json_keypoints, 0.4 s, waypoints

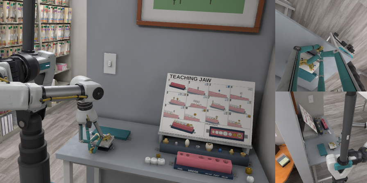R 434 -149 33, 6 13 -99, -99 -10 -7, 31, tips 0 -13 200, -35 -20 145, -9 7 200. Camera 881 -980 579, -28 92 -28, 95 31 6
{"arm": {"points": [426.9, -164.3, 151.9, 459.0, -146.6, 34.9, 408.9, -151.8, 31.2], "thumb": [0.0, -13.2, 200.4], "index": [-34.6, -20.1, 145.5], "middle": [-9.4, 7.0, 200.2]}}

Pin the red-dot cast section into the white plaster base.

{"arm": {"points": [423.3, -133.9, 213.0, 444.3, -114.2, 95.1, 409.6, -123.1, 92.9], "thumb": [0.0, -6.3, 198.2], "index": [-34.4, -20.3, 145.6], "middle": [-4.0, -1.8, 197.2]}}
